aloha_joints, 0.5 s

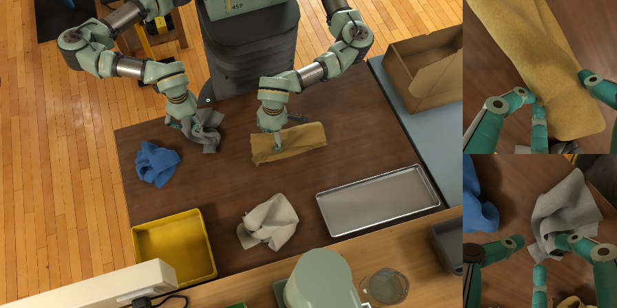R joints 106 61 -101 120 133 -107 -6, 412 -299 917, 0 1 -100, -16 99 1, 41, tips 0 -29 146, 25 14 147, -25 14 147. L joints 86 4 -83 81 125 -119 -66, 504 -53 871, 0 1 -100, 100 -4 0, 33, tips 0 56 146, 8 -6 148, -7 -5 148. Torso joints 282. Base. Camera 1037 -252 1953, -42 5 -91, 27 96 -7
[1.498, 0.063, -1.445, 1.408, 2.174, -2.071, -1.150, 0.24, 0.000, 0.056, 0.146, 0.008, -0.006, 0.148, -0.007, -0.005, 0.148, 1.849, 1.059, -1.759, 2.099, 2.316, -1.876, -0.107, 0.29, 0.000, -0.029, 0.146, 0.025, 0.014, 0.147, -0.025, 0.014, 0.147, 0.282, 0.000, 0.000, 0.000]

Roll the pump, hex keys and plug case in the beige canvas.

[1.465, 0.061, -1.456, 1.436, 2.132, -2.048, -1.134, 0.25, 0.000, 0.029, 0.143, -0.020, 0.011, 0.125, 0.022, 0.012, 0.124, 1.850, 1.069, -1.755, 2.089, 2.319, -1.888, -0.135, 0.29, 0.000, -0.029, 0.146, 0.025, 0.014, 0.147, -0.025, 0.014, 0.147, 0.282, 0.000, 0.000, 0.000]
